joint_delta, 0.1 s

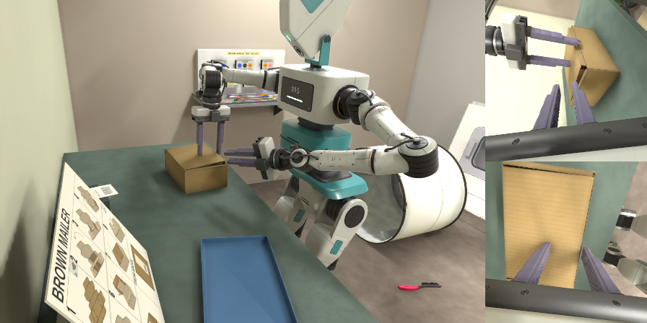R joints 96 24 -89 97 -86 93 -17, 453 -67 105, 4 0 -100, -100 -2 -4, 62. L joints 59 75 -84 131 37 2 -44, 435 80 135, 50 -84 -20, -33 3 -94, 23. Torso joints 348. Base. Camera 883 1075 554, -41 -83 -37, -90 43 4

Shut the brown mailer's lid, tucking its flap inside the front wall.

R485485499451528514467499 L501500500500500500500500 B500500500
